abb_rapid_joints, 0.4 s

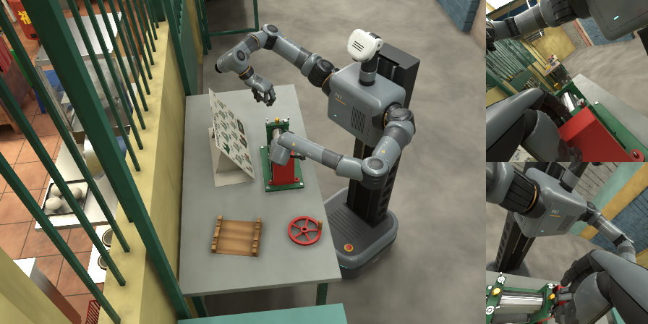R joints 105 96 -89 100 -31 100 92, 397 -235 415, 0 -1 -100, -49 87 -1, 31, tips 16 23 123, 26 70 125, 6 70 125, -13 40 67. L joints 84 44 -72 103 137 -59 -63, 419 -99 208, -15 -21 -97, 55 79 -26, 43, tips 17 -17 123, 26 -76 125, 6 -77 124, -13 -40 66. Torso joints 643. Base. Camera 1217 903 1547, -35 -59 -73, -80 59 -9
T_ROB_R: MoveAbsJ [104.9,96.2,-88.8,99.9,-31.3,99.6,91.7], vmax, fine, tool0;
T_ROB_R: g_MoveTo 30.6;
T_ROB_R: Set_thumb [16.4,23.0,123.0];
T_ROB_R: Set_index [25.6,70.2,124.9];
T_ROB_R: Set_middle [5.6,70.1,124.8];
T_ROB_R: Set_ring [-13.1,40.0,66.8];
T_ROB_L: MoveAbsJ [83.6,44.2,-71.9,102.8,136.8,-59.0,-63.0], vmax, fine, tool0;
T_ROB_L: g_MoveTo 42.9;
T_ROB_L: Set_thumb [16.8,-16.9,123.5];
T_ROB_L: Set_index [26.2,-75.9,124.8];
T_ROB_L: Set_middle [5.6,-76.6,124.0];
T_ROB_L: Set_ring [-13.1,-40.1,65.8];
Set_torso [642.6];
Set_base [0.0,0.0,0.0];

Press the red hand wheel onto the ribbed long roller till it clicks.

T_ROB_R: MoveAbsJ [105.0,96.2,-88.8,99.9,-31.3,99.6,91.8], vmax, fine, tool0;
T_ROB_R: g_MoveTo 30.9;
T_ROB_R: Set_thumb [16.5,23.2,123.0];
T_ROB_R: Set_index [25.5,70.9,124.5];
T_ROB_R: Set_middle [5.6,70.7,124.8];
T_ROB_R: Set_ring [-13.2,40.1,66.2];
T_ROB_L: MoveAbsJ [86.7,47.4,-70.3,107.4,139.4,-58.7,-59.6], vmax, fine, tool0;
T_ROB_L: g_MoveTo 42.4;
T_ROB_L: Set_thumb [16.7,-17.0,123.5];
T_ROB_L: Set_index [26.2,-75.6,124.8];
T_ROB_L: Set_middle [5.6,-76.6,124.2];
T_ROB_L: Set_ring [-13.1,-40.1,66.8];
Set_base [-0.1,0.0,0.0];
